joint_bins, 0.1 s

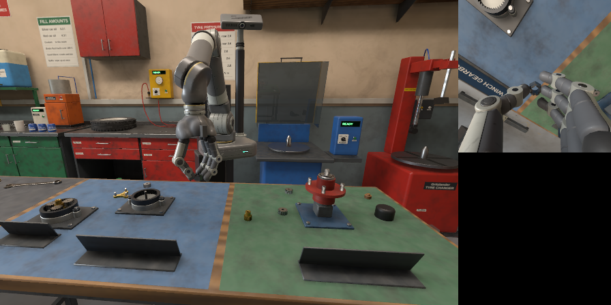R joints 40 21 16 99 -26 71 -142, 534 -243 1031, 0 0 -100, -18 98 0, 20, tips 0 -21 175, 30 17 177, 0 22 178, -30 17 177. Torso joints 731. Base. Camera 1141 -370 1261, -90 34 -26, 36 93 -1

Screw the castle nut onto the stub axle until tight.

122 125 134 129 125 131 119 8 128 128 128 128 128 128 128 128 128 128 128 128 128 128 128 128
